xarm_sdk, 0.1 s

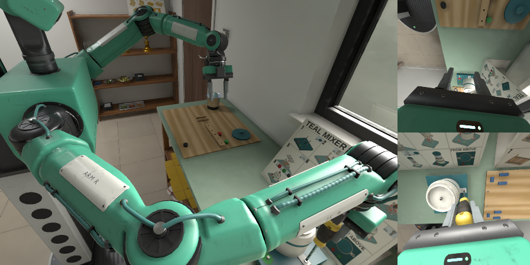R 666 -603 199, 4 0 -100, 13 -99 0, 32. L 620 -68 311, -5 -36 -93, 99 -15 1, 50. Base. Camera 275 -729 647, 30 76 -57, 94 -35 3
right.set_servo_cartesian([666.1, -602.9, 198.8, 179.9, -2.3, 7.7])
right.set_gripper_position(251)
left.set_servo_cartesian([619.6, -68.1, 310.9, 179.6, 21.5, 81.4])
left.set_gripper_position(388)
base.move(0.0, 0.0, 0.0)

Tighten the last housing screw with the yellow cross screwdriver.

right.set_servo_cartesian([666.1, -602.4, 199.1, 180.0, -2.3, 32.9])
right.set_gripper_position(1)
left.set_servo_cartesian([619.5, -68.0, 311.0, 179.6, 21.5, 81.4])
